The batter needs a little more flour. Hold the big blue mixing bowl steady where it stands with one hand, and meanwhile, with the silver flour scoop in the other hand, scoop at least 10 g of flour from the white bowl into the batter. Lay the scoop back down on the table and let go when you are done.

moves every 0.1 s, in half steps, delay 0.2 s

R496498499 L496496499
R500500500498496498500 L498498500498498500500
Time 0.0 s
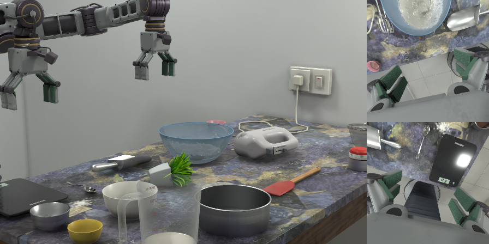C513 R404570591500600500435500424112e320524537 L478565685499600500436499423112e414522762

R503504503497488495500 L502502500498494500500
R512512509495476493500 L510508502494486501500
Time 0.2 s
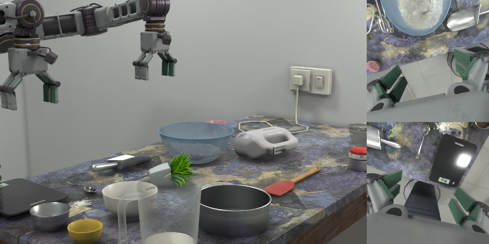C513 R404570591500600500436500423112e320524537 L478565685499600500436499423112e414522762

R524520513494464489500 L520516502489478502460
R537528518492454482500 L530522504487470503460
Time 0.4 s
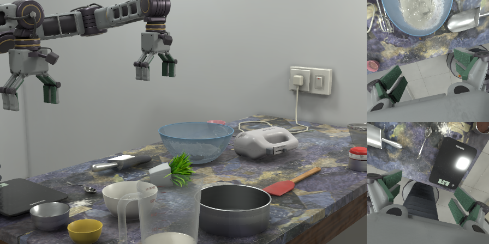C513 R405571592503600498441500419112e320524537 L479566685499600498438498421112e414523762

R546534524492446478460 L536526504485466503460
R553534528495440476460e514520511 L542528503483464503467
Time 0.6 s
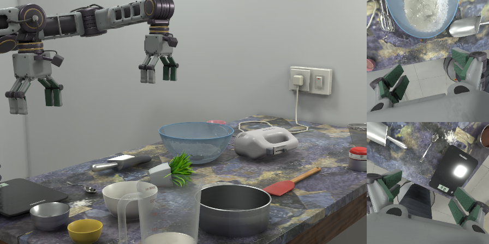C513 R409574593508600497454501411112e321525538 L482568685498600494447494416098e414523762

R559534531496440472460e514522511 L546528504483462503500
R561534531500440473463e510526508 L546526504483462503500
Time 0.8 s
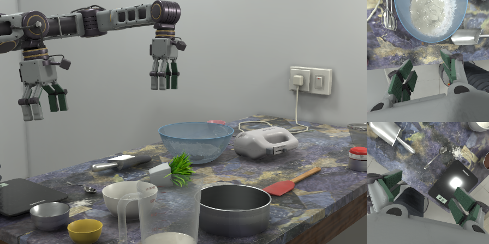C513 R415578596517599496475501403108e323527540 L487572685498599488459488410058e414524762

R558534533503442474500 L544528505483464503500
R558534533505442475500 L542528505483464503500
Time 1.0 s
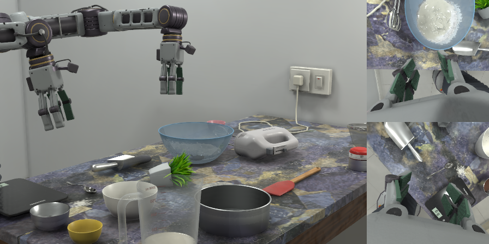C513 R422583600527596500498501400072e324529541 L492575686499598481473481406056e415523761

R555530530507442475500 L538524502483462503500
R546530524509446475500 L526524501485466501500
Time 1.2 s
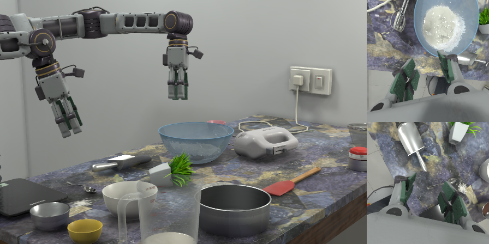C513 R429587603534594508521501402064e325533542 L498579686500597475487475404056e415525761

R535528520511448478500 L514518501487472501500
R527526518512452480500e500544510 L508514500489478502500
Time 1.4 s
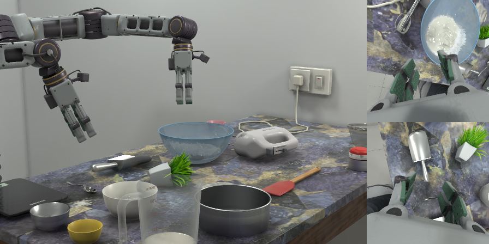C513 R435591606539590519542501409064e326538543 L502582686502595469501469405056e416525760

R517524514514456484500 L504508499494484501500
R510518508511462486500 L500504500496490499500
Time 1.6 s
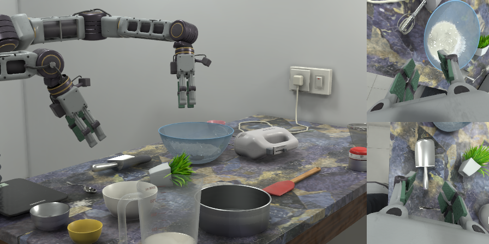C513 R439594608540586530559500419064e326544544 L503585687505594465511465407056e415526761

R503514503508474490500
R500506500505486495500 L496496501
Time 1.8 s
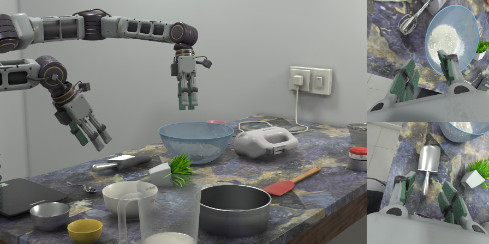C513 R441597610539583540571500430064e326548545 L504586686506593464516463408056e415526761

R498500500502494498500
hold
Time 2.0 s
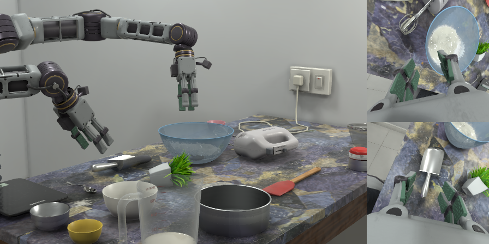C513 R442599610538580546577500436064e326551546 L504586687507593463517463409056e414527762

hold
R496496499
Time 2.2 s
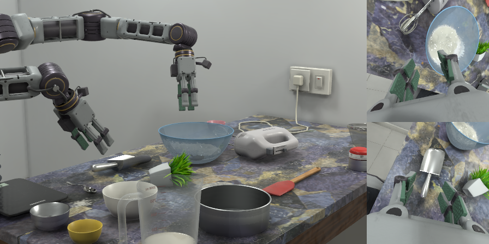C513 R442599610537580547578500438064e326552546 L504586687507593463516463409056e414527762

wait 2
L494492499
hold
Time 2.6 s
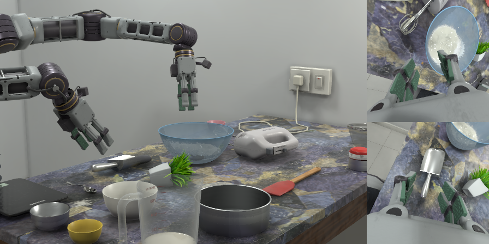C513 R441599610537580547578500438064e326552546 L504586687507593463516463409056e414527762

hold
hold
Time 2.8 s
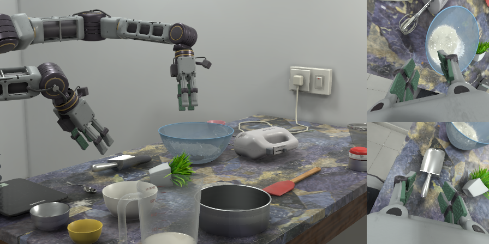C513 R441599610537580547578500438064e326552546 L504586686507593463516463409056e414527762

R498504500500500498476 L497504497500500500476
R498514500500502500500 L498514491
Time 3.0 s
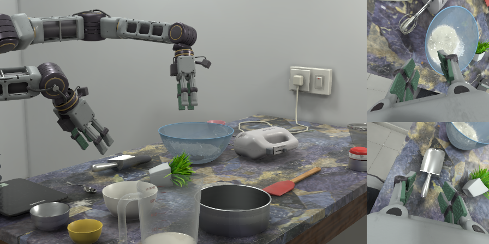C513 R441599610537580547578500438064e326552546 L504586686507593463516463409056e414527762

R500530502 L501528486
R500542502500502500500 L502540480
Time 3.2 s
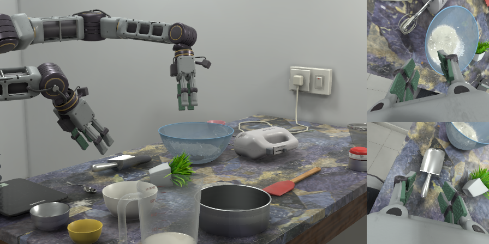C513 R442599610538580547578500438064e326553546 L504586686507593463516463409056e414527762

R500550500500504498500 L503548478
R500548500500504498500 L503548476
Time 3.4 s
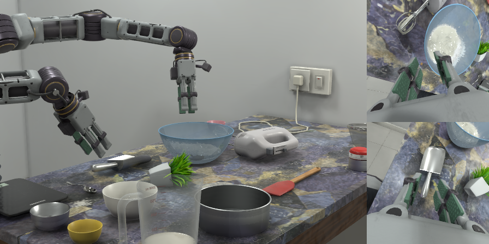C513 R442603610538580547578500437040e326554547 L504590684507593463516463409032e415526761

R498540502e503518513 L502538482
R500528500500502500460e506510511 L501526488500500500468e514508481
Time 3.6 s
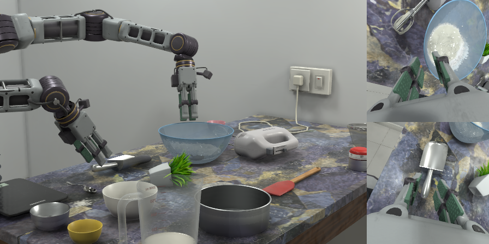C513 R442609610539580546577500436040e326557548 L505596682506593463517463409032e417526758

R498516500e504506509 L499514494
R496508501e503506507 L497508495
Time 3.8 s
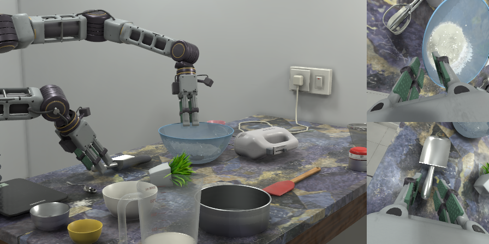C513 R442614610539580546576500435040e325559549 L505601680506593463517463409032e419526756

R498500500500500498500e503502505
hold
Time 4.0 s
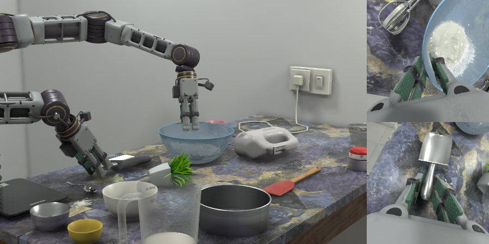C513 R442617610539580546576500435025e326560549 L506604679506593464517463409012e420527755

hold
hold
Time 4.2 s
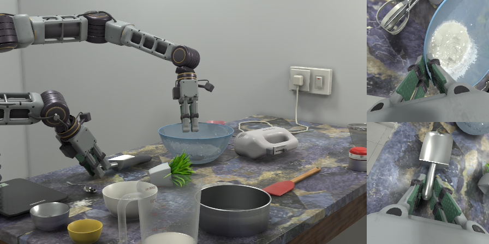C513 R443617610540579546576500435021e325560549 L506604679506593464517464408006e420527755

hold
hold
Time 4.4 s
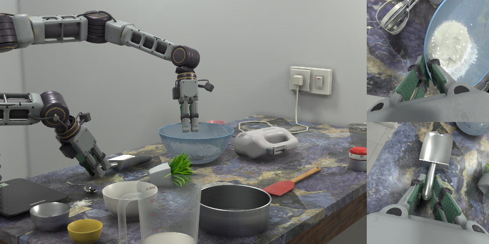C513 R443617610540579546576500435021e325560549 L506604679506593464517464408006e420527754

hold
L498490502
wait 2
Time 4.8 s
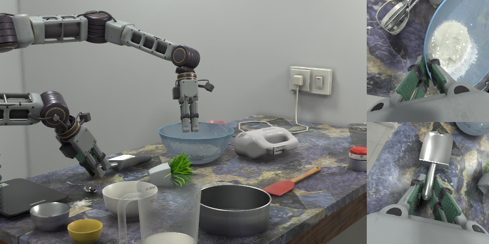C513 R443617610540579546576500435021e325560549 L506604679506593465517464408006e420527754

hold
R496486499
R496472499500500502500 L496494499
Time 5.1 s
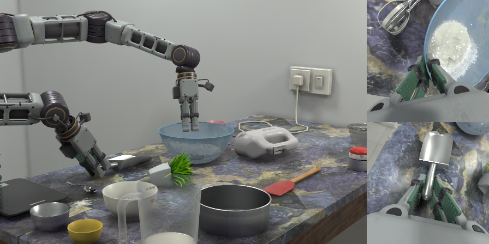C513 R443617610540579546576500435021e325560549 L506604679506593465517464408006e420527755

R498448502502500502500
R494428501503502505500
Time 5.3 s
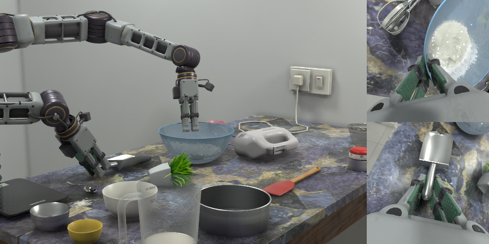C513 R442616610539580546576500435021e325560549 L506604679506593465517464408006e420527755

R488412498505508505500
R482408496509514508500e497462483
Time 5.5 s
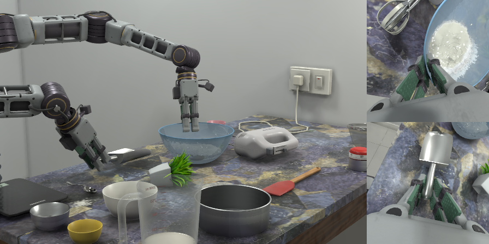C513 R442610610538580546576502435021e326558548 L506604679506593465517464408006e420527755

R471418492512524513500e487464475
R464428488514532513500e480472471 L496494499
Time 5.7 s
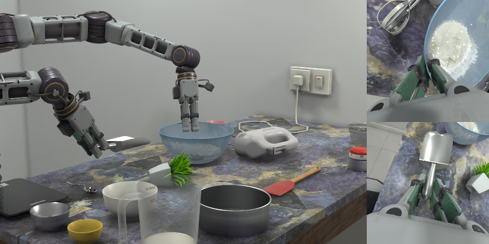C513 R441600610538580546573505431021e326554546 L506604679506593465517464408006e420527755

R458444485513538515500e474476470
R458456485511544517500e473472472
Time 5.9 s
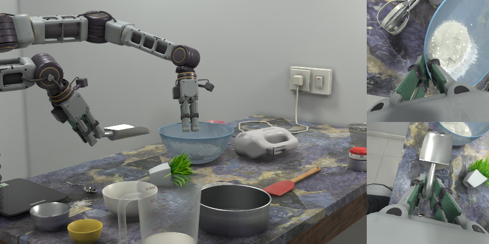C513 R438592609539580545564512424021e324549543 L506604679506593465517464408006e420527755

R462466486510546519500
R468468487510546519500
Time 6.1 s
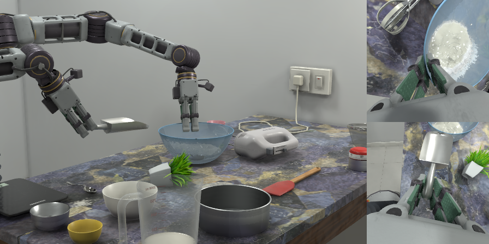C513 R433586607541580543551519416021e320546539 L506604679506593465517464408006e420527755

R475468491510546521500
R482470490510546521500
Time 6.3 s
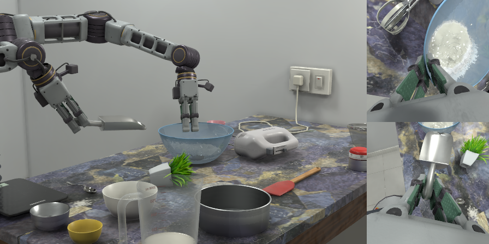C513 R430583606543582538533525409021e317543536 L506604679506593465517464408006e420527755

R491468492510546519500
R498468491510546519500e516472510
